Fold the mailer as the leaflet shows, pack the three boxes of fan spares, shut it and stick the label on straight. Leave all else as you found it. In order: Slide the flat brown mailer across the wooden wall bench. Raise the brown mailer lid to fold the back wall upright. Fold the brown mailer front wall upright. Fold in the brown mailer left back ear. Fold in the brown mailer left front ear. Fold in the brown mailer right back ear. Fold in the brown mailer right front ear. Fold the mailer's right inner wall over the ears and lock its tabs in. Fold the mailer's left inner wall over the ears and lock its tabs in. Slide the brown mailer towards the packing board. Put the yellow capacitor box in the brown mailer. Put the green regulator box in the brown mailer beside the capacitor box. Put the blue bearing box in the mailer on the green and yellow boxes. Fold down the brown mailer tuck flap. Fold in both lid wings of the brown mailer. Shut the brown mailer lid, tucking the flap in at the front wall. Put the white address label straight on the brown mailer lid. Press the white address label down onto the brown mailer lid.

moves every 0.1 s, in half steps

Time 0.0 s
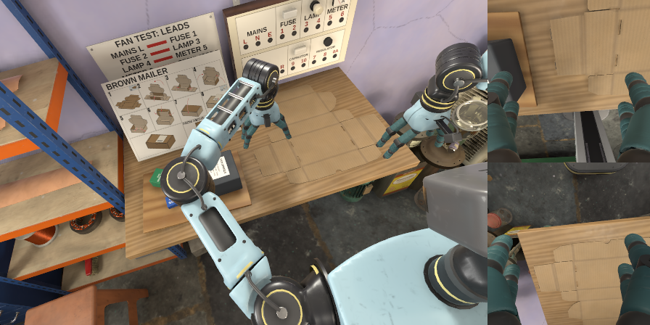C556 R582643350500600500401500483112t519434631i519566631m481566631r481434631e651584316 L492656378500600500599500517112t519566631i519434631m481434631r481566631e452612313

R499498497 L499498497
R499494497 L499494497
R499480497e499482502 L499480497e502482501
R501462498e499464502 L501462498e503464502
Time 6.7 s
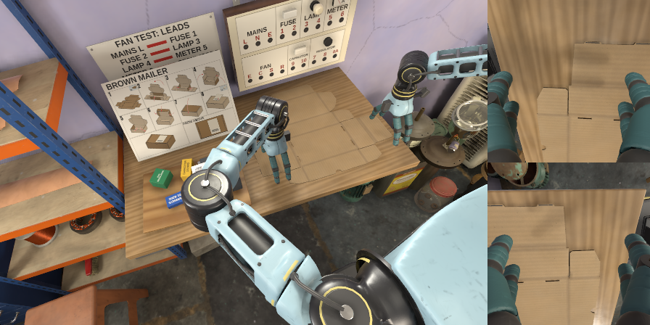C556 R594679397502600494527494404112t519434631i519566631m481566631r481434631e653598360 L498679370502600494473506596112t519566631i519434631m481434631r481566631e465611304

R469552604e410528540 L469552601
R475560579503500502500e420538532 L477562578
R486556541e450536518 L487558539
R498542506e481522507 L498544506
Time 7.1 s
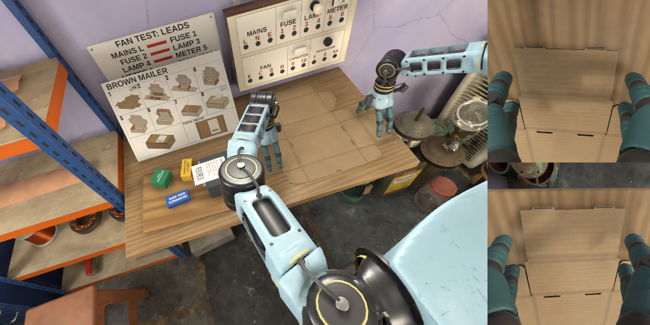C556 R589688412502600493527493404112t519434631i519566631m481566631r481434631e639603366 L493689385502600494473507596112t519566631i519434631m481434631r481566631e480617314

R508524472 L507524471
R515508448 L515510448
R517502433 L516502430
R519500426 L520500425e444488462
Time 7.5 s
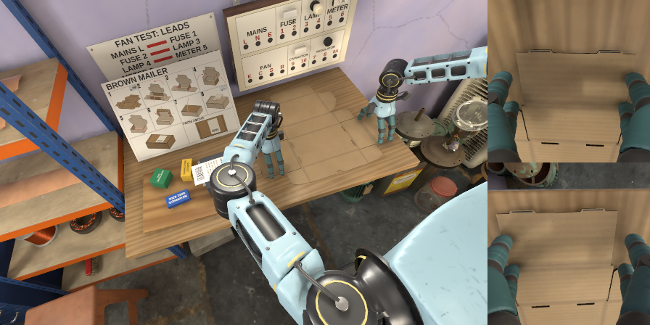C556 R591692405501600495527495404112t519434631i519566631m481566631r481434631e644603364 L495692379501600496473504596112t519566631i519434631m481434631r481566631e473618310

R520500425e549502479 L519500422e450486463
R520498425e550508477 L521500423
R520498425 L521500423
R520498425 L521500423
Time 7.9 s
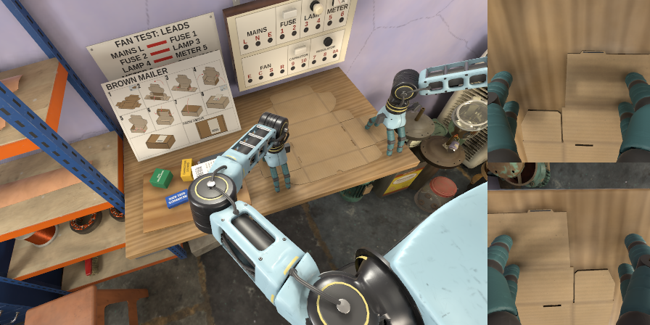C556 R595692392501600496527495404112t519434631i519566631m481566631r481434631e654603360 L499692366501600496473504596112t519566631i519434631m481434631r481566631e464615303

R520500425 L519500422
R520500425 L519500422
R521500423e542516472 L521500423
R520498427 L520500427
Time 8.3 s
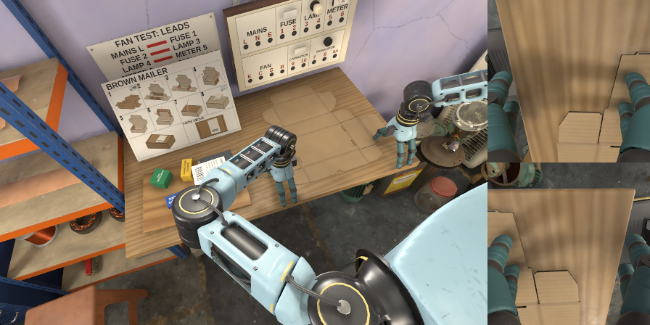C556 R598692380501600496527496404112t519434631i519566631m481566631r481434631e661604355 L502692353501600496473504596112t519566631i519434631m481434631r481566631e458614296

R515498450 L513500449
R506498475 L507500474
L501500491
R499500497
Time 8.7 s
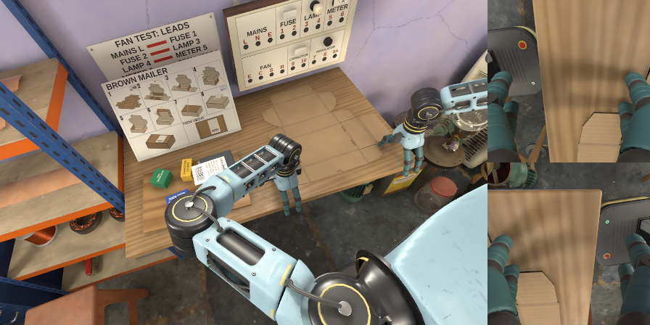C556 R600692373501600495527495404112t519434631i519566631m481566631r481434631e665605352 L504692347501600496473505596112t519566631i519434631m481434631r481566631e456614293

hold
R501492498t500506500i500494500m500494500r500506500 L501492498t500494500i500506500m500506500r500494500
R499458502t500512500i500488500m500488500r500512500 L503458502t500488500i500512500m500512500r500488500
R496426510498502503500t500512500r500512500 L511426505t500488500i500512500m500512500r500488500
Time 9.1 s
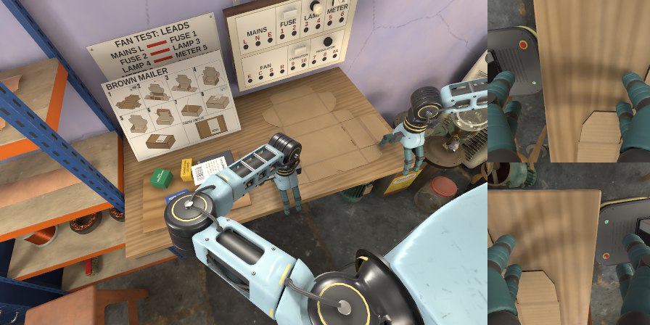C556 R600690374501600495526495404105t519440631i519561632m481561632r481439631e666605352 L504690347502600495473505596106t519561631i519439631m481439631r481561631e456613293

R493430519491510511500t500511500i500489500m500489500r500511500 L544428502504500500500t500489500i500511500m500511500r500489500
R492456528484520518500t500511500i500489500m500489500r500511500 L582454498508500498500t500489500i500511500m500511500r500489500
R491480537479528522500t500511500i500489500m500489500r500511500 L615482495511500498500t500489500i500511500m500511500r500489500
R490492541477532525500t500511500i500489500m500489500r500511500 L626494495511500498500t500489500i500511500m500511500r500489500e550500558
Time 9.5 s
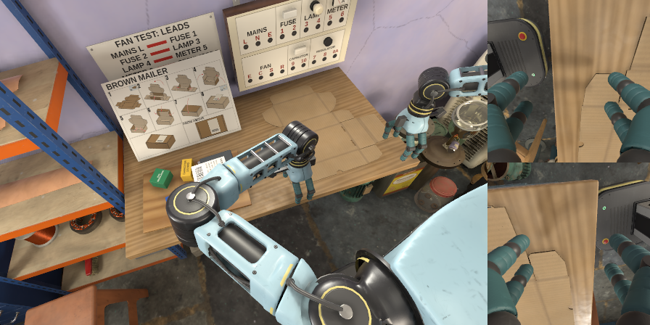C556 R598681377494599489520490402081t519452631i519550632m481550632r481450631e667604350 L513681347502600499473502596082t519548631i519450631m481450631r481550631e459610298

R489496543478532526500t500511500i500489500m500489500r500511500 L632498494511500498500t500489500i500511500m500511500r500489500e560504562
R489498540477532528500t500511500i500489500m500489500r500511500 L631500491513500499500t500488500i500511500m500511500r500489500e571506564
R490498538478532526500t500511500i500489500m500489500r500511500 L631500491514500497500t500488500i500511500m500511500r500489500e579510562
R488498537478532526500t500512500i500489500m500489500r500512500 L627504491512500496500t500488500i500512500m500512500r500488500e582512557
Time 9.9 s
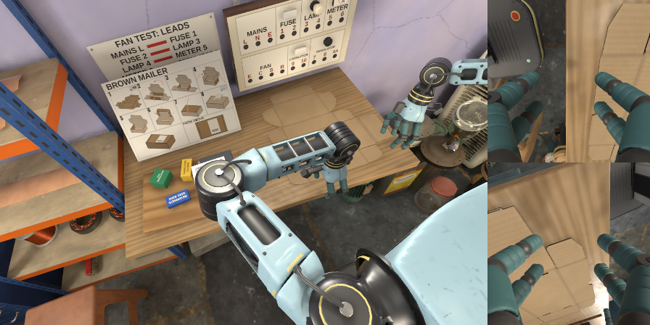C556 R596680385473593477502476403053t519467631i519536632m481536632r481464631e667605351 L539681347502600507473494596052t519533631i519464631m481464631r481536631e471611309

R488498537478532526500t500505500i500488500m500488500r500512500 L609520493510500495500t500488500i500512500m500512500r500488500e575518546
R488498537477532528500t500506500i500495500m500495500r500505500 L584538495509500496500t500487500i500512500m500512500r500488500
R488498537477534528500i500494499m500494499r500505499 L548536495t500488500i500513500m500513500r500487500
R488498537478534526500t500509498i500490497m500490497r500510497 L522520495t500494500i500512500m500512500r500488500
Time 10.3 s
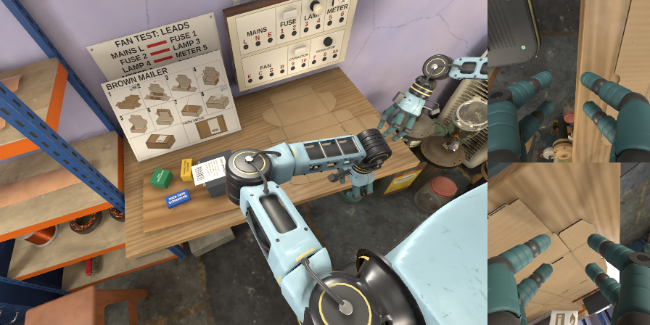C556 R594680392453583471488461408036t519475631i519527632m481527632r481473631e665608352 L555685346503599512473490596024t519518631i519478632m481478632r481523632e482614316

R488498537478532526500t500502499i500498499m500498499r500502499 Lt500496500i500506500m500506500r500494500
R488498537478532526500t500499500 L499500497t500498499i500503499m500503499r500498499
R488498537477532528500i500503501m500503501r500497501 Lt500499500i500502500m500502500r500497500
R488500537478534526500
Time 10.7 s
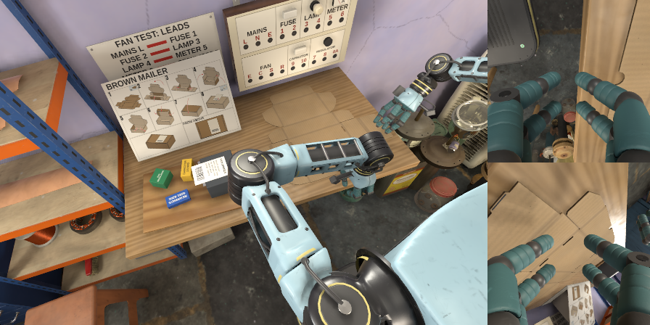C556 R591679398437572471479448417030t519477631i519523630m481523630r481477630e663611354 L556686346504599512473489596014t519514631i519484631m481484631r481517631e483615316

R488500537478534526500 Li500502500m500502500r500498500
R489500536478534526500
R487498535477532528500
R487500535477532528500
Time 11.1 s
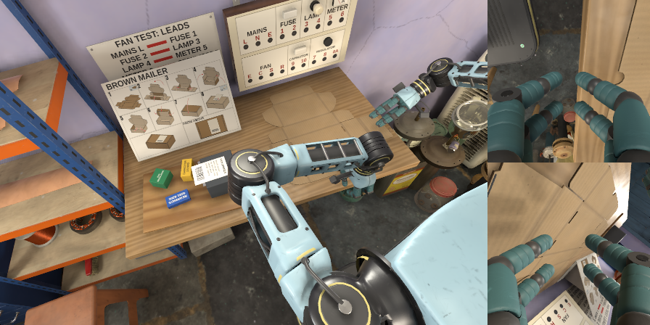C556 R589679406420555477473432432032t519476631i519525631m481525631r481475631e661616355 L556686346504599512473489596012t519514631i519486631m481486631r481514631e483615316

R487500535478532526500
R487500535478534526500
R487498535478534526500
R485498535477534528500
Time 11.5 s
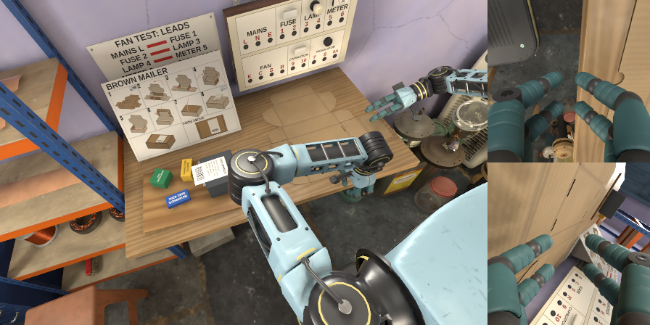C556 R587679412410540485473420446033t519476631i519525631m481525631r481475631e658621356 L556686346504599512473489596012t519514631i519486631m481486631r481514631e483615316

R486498534477532528500
R486500534477532528500
R486500534478532526500
R487500532479532525500
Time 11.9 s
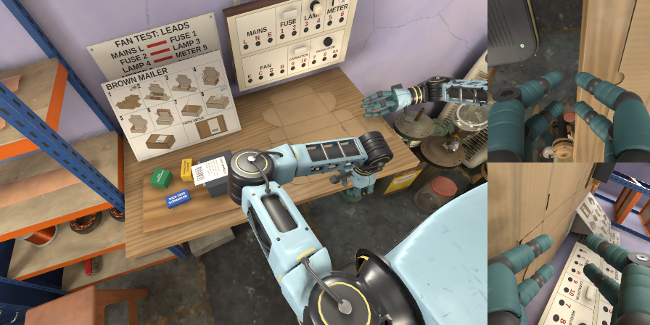C556 R584679420402521501480409464033t519476631i519525631m481525631r481475631e655627356 L556686346504599512473489596012t519514631i519486631m481486631r481514631e483615316

R490498522484522518500
R494498510492512509500
hold
hold
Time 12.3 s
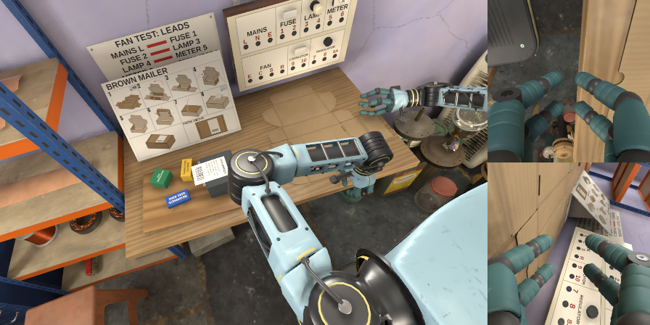C556 R583679423401514509484405473033t519476631i519525631m481525631r481475631e654629355 L556686346504599512473489596012t519514631i519486631m481486631r481514631e483615316

hold
hold
hold
B496501500
B487502501
